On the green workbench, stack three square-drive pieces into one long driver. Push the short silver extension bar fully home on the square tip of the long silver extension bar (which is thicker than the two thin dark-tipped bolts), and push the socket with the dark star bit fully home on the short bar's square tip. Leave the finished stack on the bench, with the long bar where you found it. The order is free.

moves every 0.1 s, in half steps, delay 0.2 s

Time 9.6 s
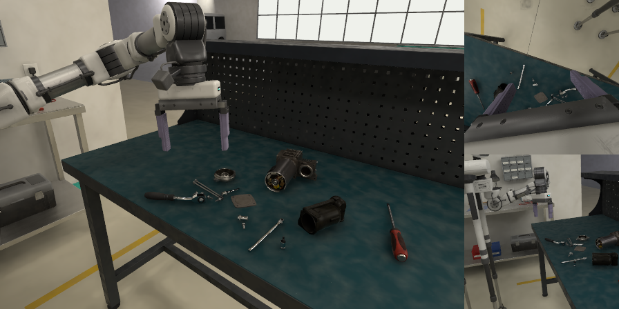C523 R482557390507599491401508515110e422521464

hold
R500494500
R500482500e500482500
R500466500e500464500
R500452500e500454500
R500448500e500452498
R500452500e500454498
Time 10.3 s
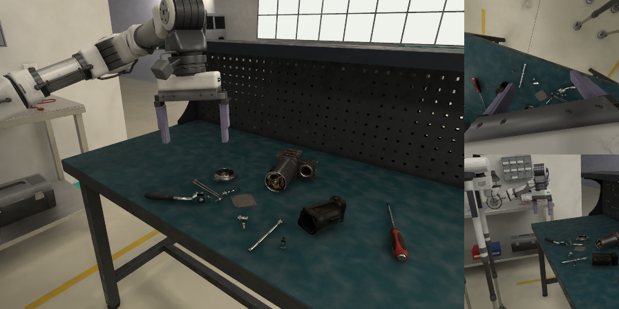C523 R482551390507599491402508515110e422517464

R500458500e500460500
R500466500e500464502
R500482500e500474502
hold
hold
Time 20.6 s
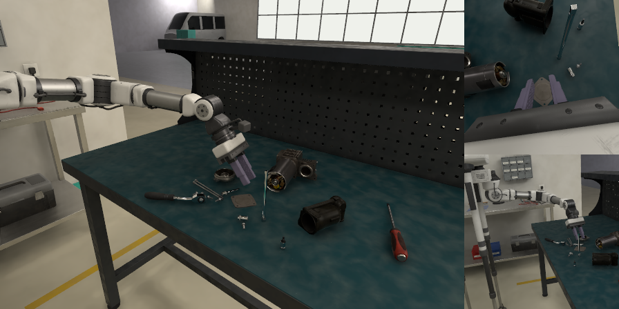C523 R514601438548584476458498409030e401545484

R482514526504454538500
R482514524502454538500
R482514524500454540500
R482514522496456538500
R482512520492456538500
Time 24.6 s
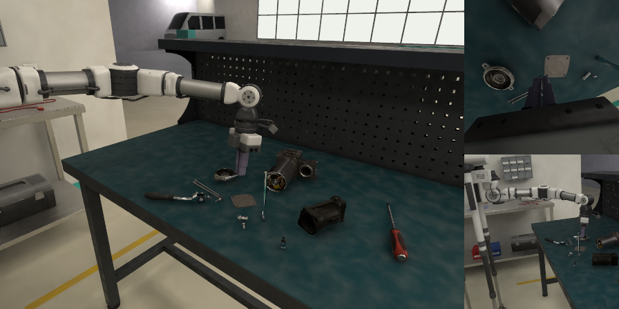C523 R509601452493599490542494410006e424536468

R532460464504544460500
R532460464504544460500
R530460466504544460500
R530460464504544460500
R530458462504544458500
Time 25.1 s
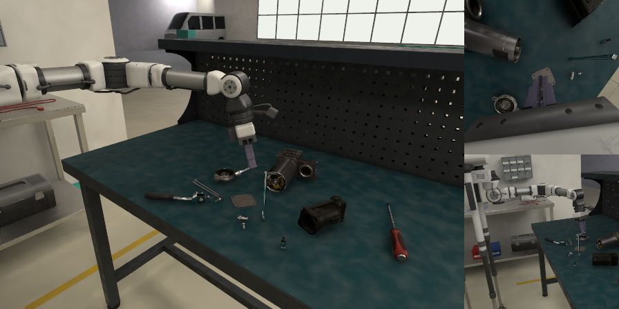C523 R517591442526596490498490401006e416532475

R528458462504542458500
R528458462504542460500
R528458462504544460500
R528458460504544460500
R526458460504544460500
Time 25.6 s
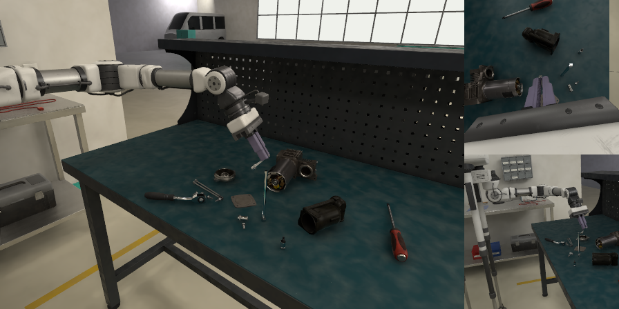C523 R525579432554581477457503410006e409535480

R526456460504544460500
R522460460504542462500
R508476462502530472500
R494492466502518482500
R488502476
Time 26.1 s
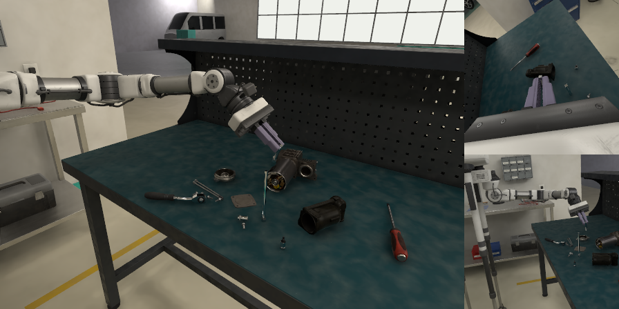C523 R531568421566561455430526433006e408544480

R488506484
hold
hold
R500500500
hold
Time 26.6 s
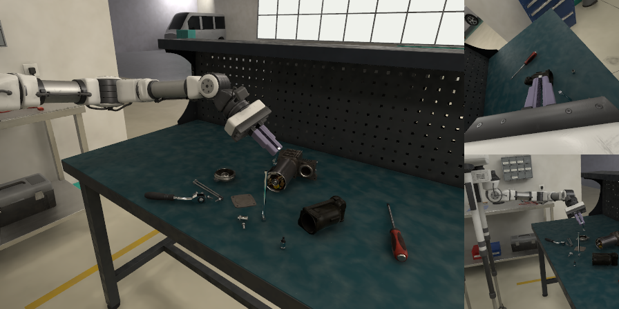C523 R529569416566558452428530437006e407547480

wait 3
R498500502500494496500
R492500504502486490500
R486498506502478484500e468514516
R484496506502474480500
R484496504502474480500
R488496504502480484500
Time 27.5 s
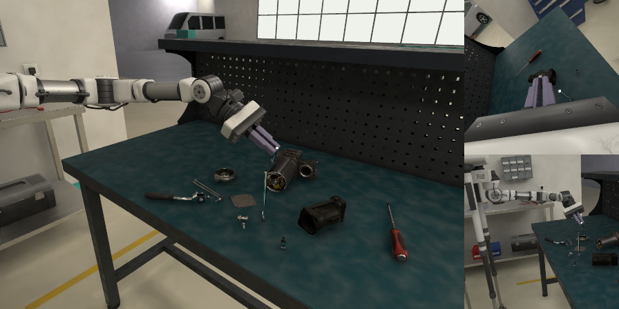C523 R527569417574554459437536431006e403548482

R494498504500488490500
hold
hold
hold
hold
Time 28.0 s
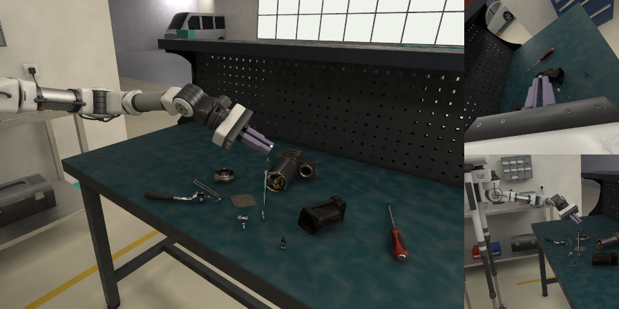C523 R524568418585544471452542423006e398556483

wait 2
R494500478500496500500
R490500458500492498500
R490498454500492498500
R490500464500494498500
R494504480
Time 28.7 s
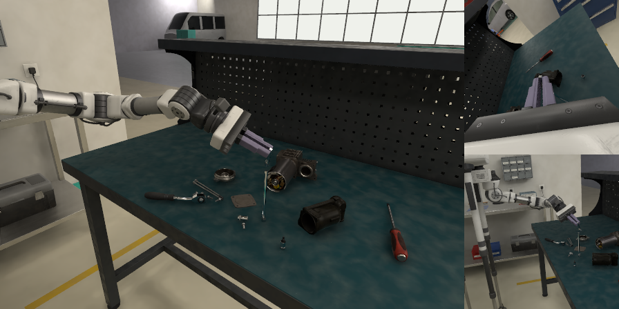C523 R523568412586543474455543421006e400559481

R500510492
R504512500
R506510500
R506508500
R504508500
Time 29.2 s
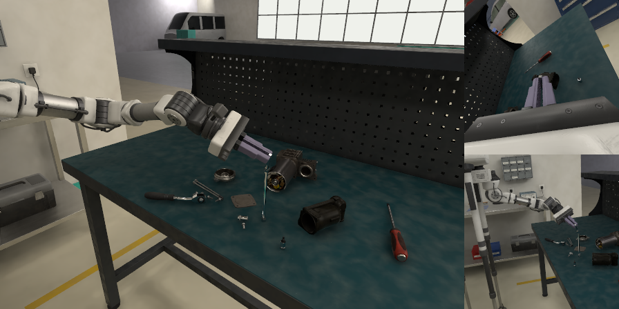C523 R523570409587543476457543421006e401563478

hold
hold
R500498502
R498496502
R498494502
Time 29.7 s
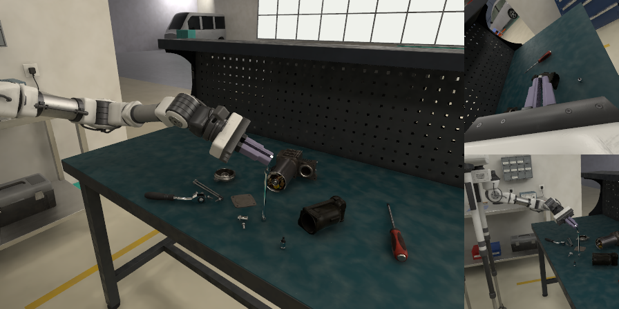C523 R523571409587543476457543421006e402564478

R498496504
R498498506
R498500506
R496500504
hold
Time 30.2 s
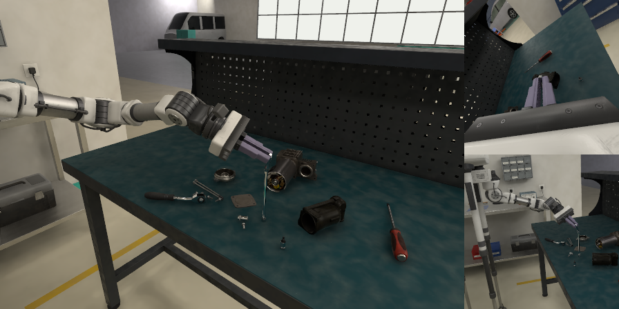C523 R523570410587543476457543421006e401563478

R500500500
R502500500
R504500502
R506500502
R506500502
hold
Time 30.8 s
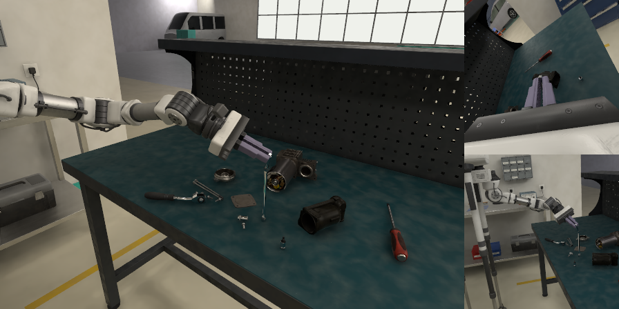C523 R523570410587543476457543421006e401563479

R498500502
R496500500
R496500500
R498500502496500500500
R500498504492500498500
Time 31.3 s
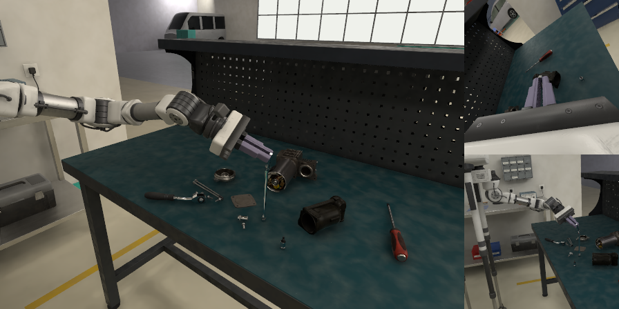C523 R523570411587543476457543421006e401563479

R500498506488500498500
R500498506484500498500e488510502
R500496508482500498500
R498498508482500498500
R498498508482500498500
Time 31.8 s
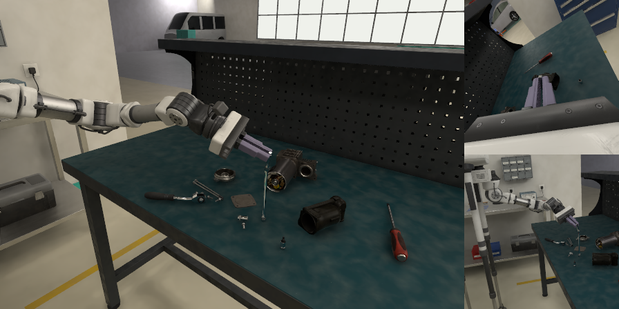C523 R523570412588540472457537417006e398565479

R500498506482500498500
R500498508482500498500
R498498506484500498500
R500498508484500498500
R500500506484500498500
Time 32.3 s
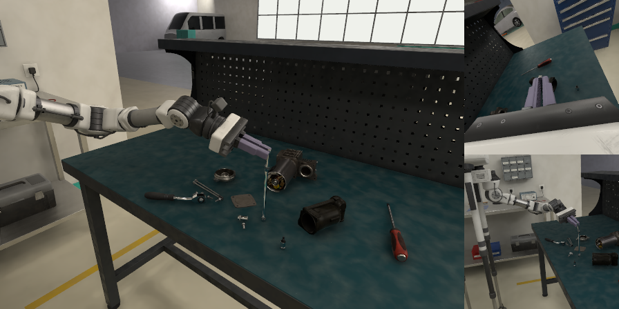C523 R523569414588533466458523412006e394570479

R500500506486498498500
R500500506486500498500
R500500506486500500500
R498502504486500500500
R498500504488500498500
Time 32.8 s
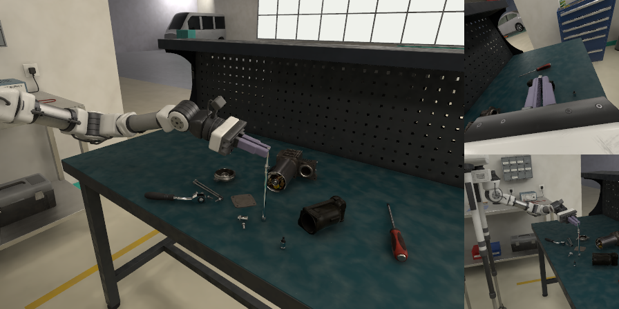C523 R523569415589527462458511410006e391574478

R500502504488500498500
R500502504486500498500
hold
hold
R500500500
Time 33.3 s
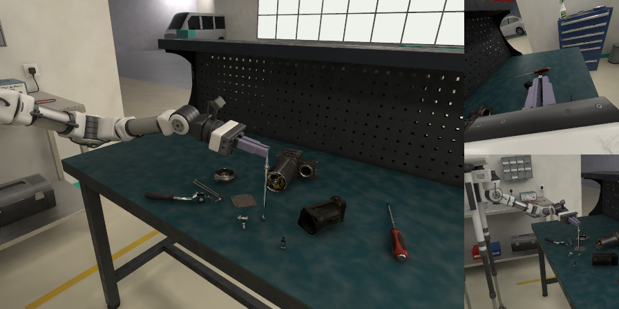C523 R522569417589521459458500409006e389577477

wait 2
R500502498
R500506496502500500500
R500510496
R500510498
R500514500502500502500
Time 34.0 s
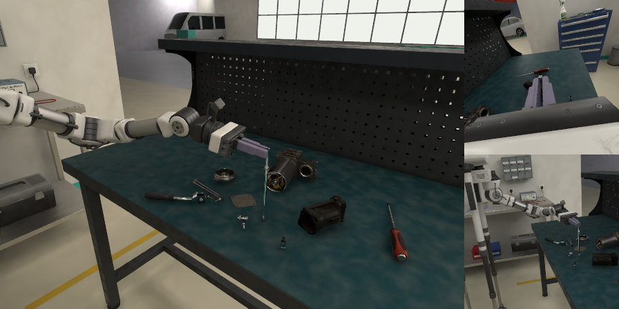C523 R522570416589521459458500409006e389578476

R502516500
R502516500
hold
hold
R502512500
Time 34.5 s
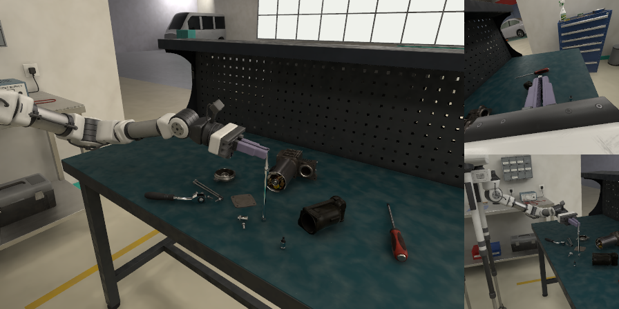C523 R522570416589520459458500409006e389578476

R502508500
R502502500
R500498500502500504534
R500498500500500502500e502490504
Re500492504
hold
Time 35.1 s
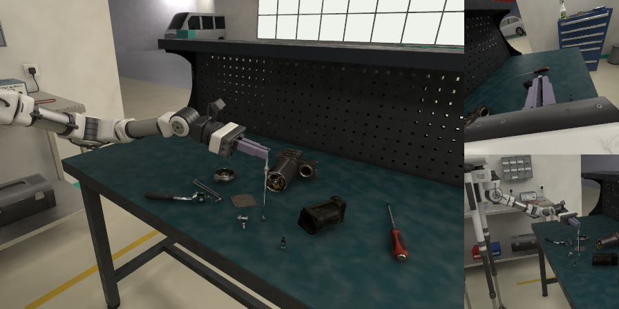C523 R522570416589522459458500409006e389578477

hold
hold
R498496500
R490480504
R478464506
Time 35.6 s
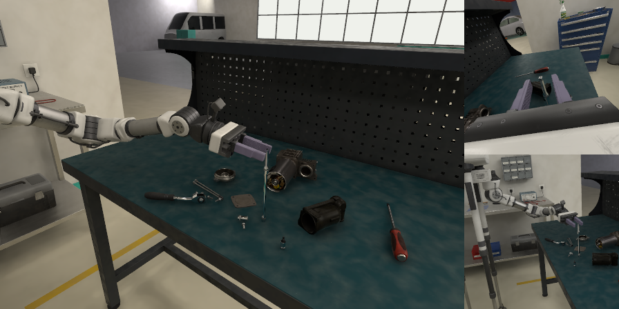C523 R522570416589522459458500409040e389577477

R462462496502496508500
R452474480504490516500
R458520454504484528500e516522480
R470566432506478536500e542526464
R486592422506474542500e568520452
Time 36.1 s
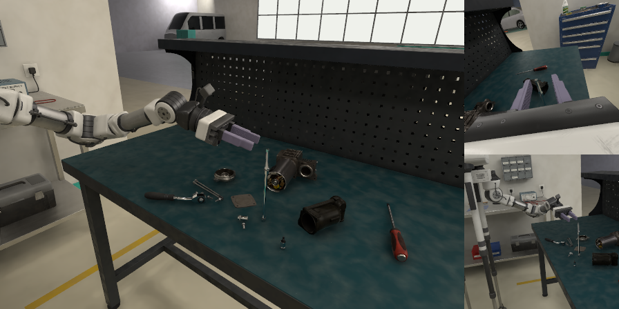C523 R514563414589529464463498407040e387576478

R500598426508472546500
R520600438508472548500
R538600448508472548500
R556596460508472546500
R566586472508474542500
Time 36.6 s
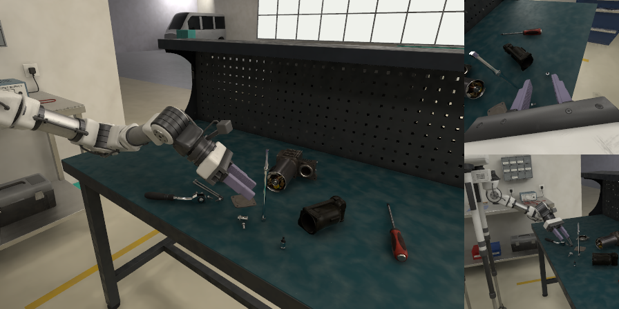C523 R514588396575565488489494401040e405580465

R560566482506480534500
R546546490502486522500
R530528496502492514500
R520518498502496508500
R510508500500498504500
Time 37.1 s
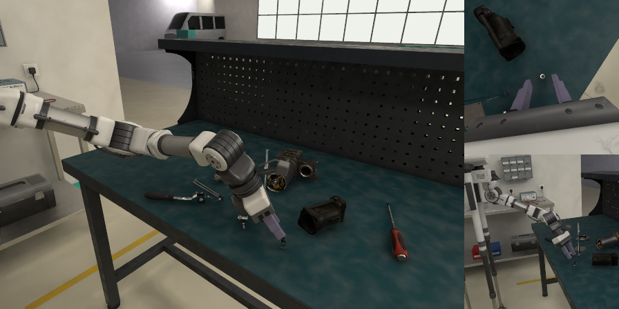C523 R528607389552585504509499400040e428572446

R504502500
hold
hold
hold
R506512502500500500486
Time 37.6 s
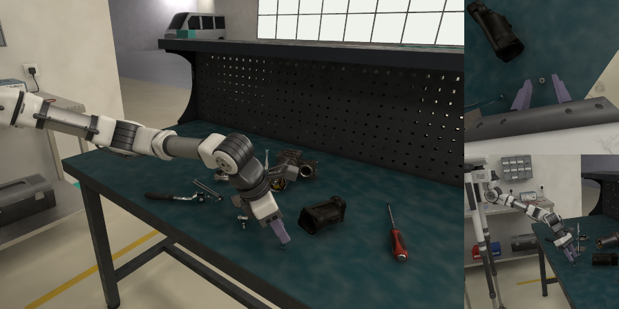C523 R530608389550587505510500401040e431570442

R510524502
R510530502
R506528500
R502526500
R500524500
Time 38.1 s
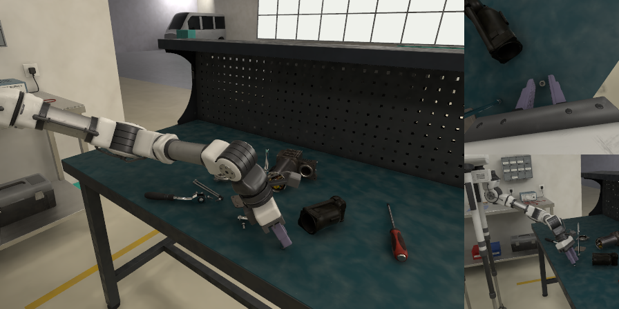C523 R532613390550587505511500401026e431571441

R500520500
R500514500
R500508500
hold
hold
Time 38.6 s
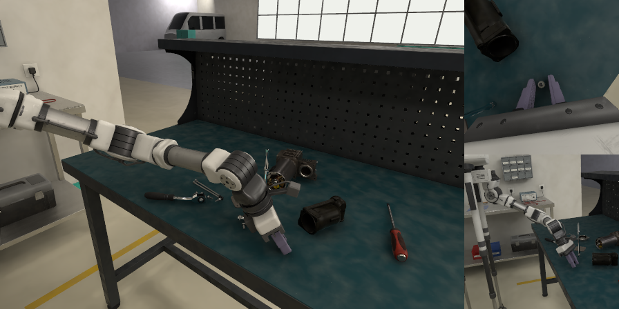C523 R532618390550587505510500401026e430573440

R500498498
R498494498500500500474
hold
hold
hold
hold
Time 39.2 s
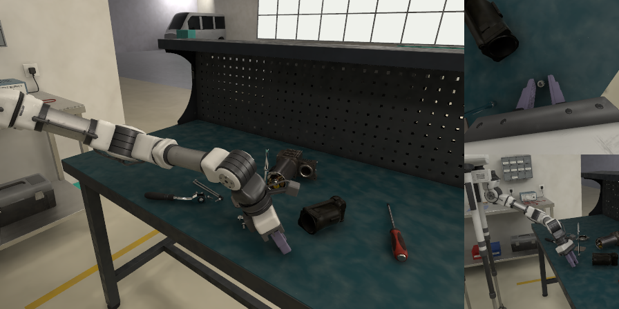C523 R532617389550586505510500401026e430573441

hold
R500496500
R500478500
R496456502
R480436508494500500500
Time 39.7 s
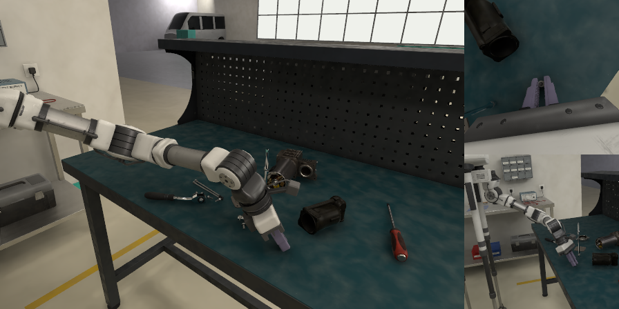C523 R532616389550587505510500401012e430573441

R460426518488500500500
R440426530484498498500
R428428538480498498500
R430428548476500500500
R440424556474500500500
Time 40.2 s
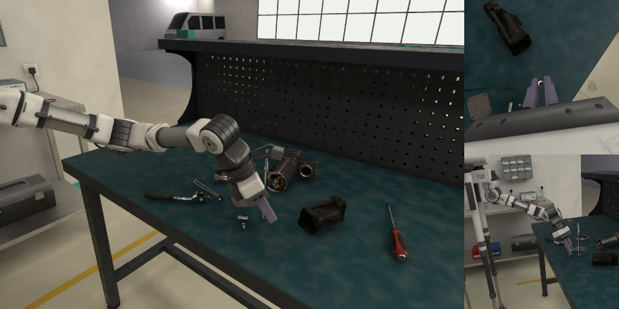C523 R522599394551586498511491401012e426571450

R456422566474498498500
R472420572474498498500
R490422578474498500500
R506424582474498498500
R520428586476498498500
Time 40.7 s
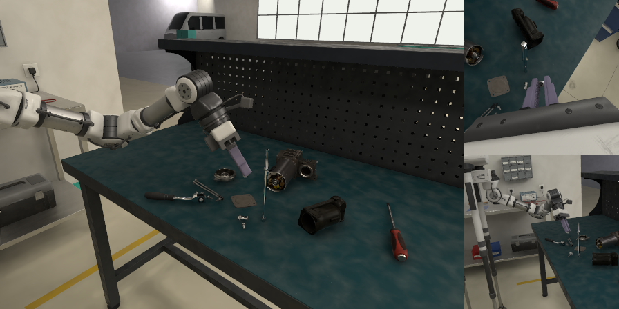C523 R510578411552582478512468406012e412573465

R530434580478500498500e504474512
R532458546484500498500e512482500
R526484510492498498500
R518500492
R512504488500500500500
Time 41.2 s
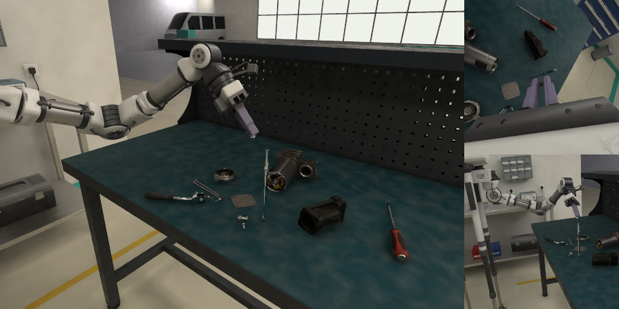C523 R516562428553576463512450414012e411567469

hold
hold
R500502500
hold
hold
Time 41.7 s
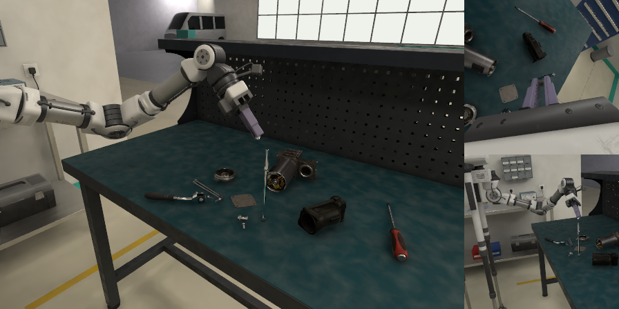C523 R518562427553576463512450414012e412567468

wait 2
R510500484500492500500
R520500468500484502500
R524500464500484502500
R520500472500486502500
R510504484
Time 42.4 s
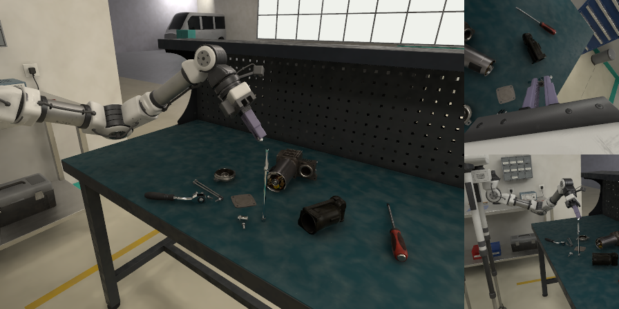C523 R521563422555577467519450415012e416566466

R504508494
R502510496
R500510494
R500510494
R502508496
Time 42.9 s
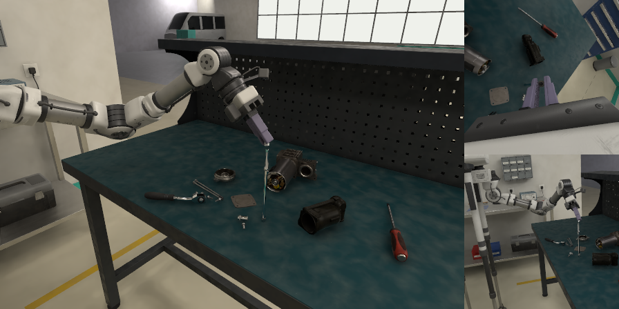C523 R523564419556577470523450416012e417566465

hold
hold
R500498500
R498496502
R500494500
R500496496
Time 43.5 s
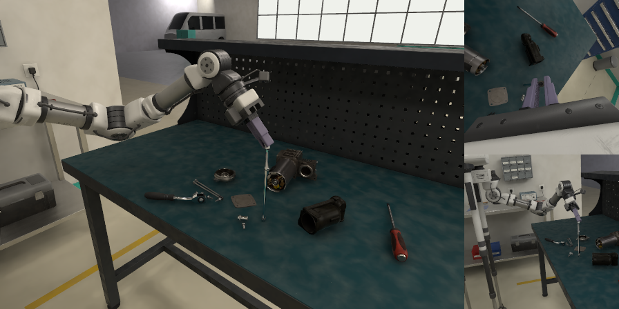C523 R523565418556577470523450416012e417566464

R502500494
R504500496
R504500496
hold
hold
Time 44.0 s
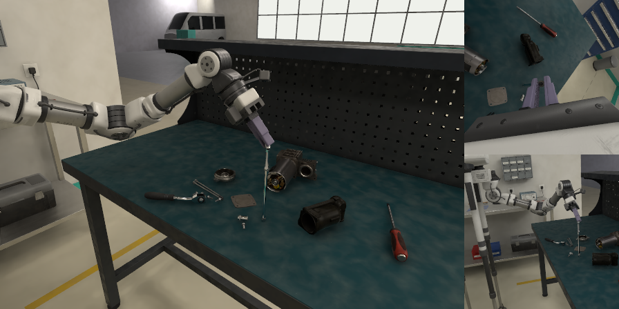C523 R524565417556577470523450416012e418566464

R498500498
R496500498
R496500498
R496500498
hold
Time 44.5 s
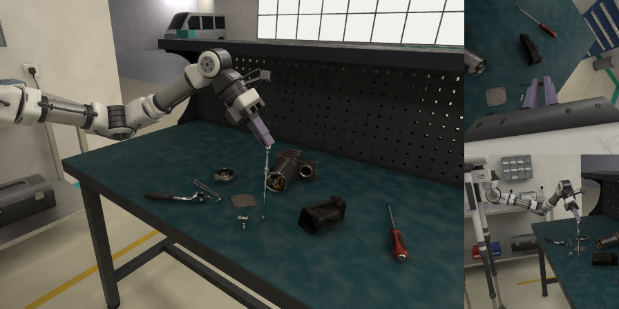C523 R523565417556577470523450416012e417566464

R500500500
R502500500
R504500500502500500500
R502500500504500500500
R500500500508500502500
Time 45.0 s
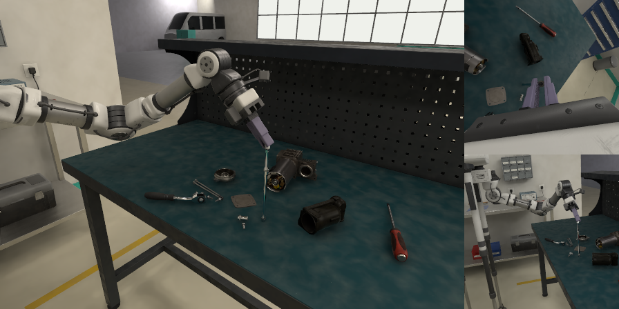C523 R523565417556577470523450416012e417566464

R500500500512500502500
R502500498516500502500
R500500498518500504500
R500500500518500504500
R500500500518500504500
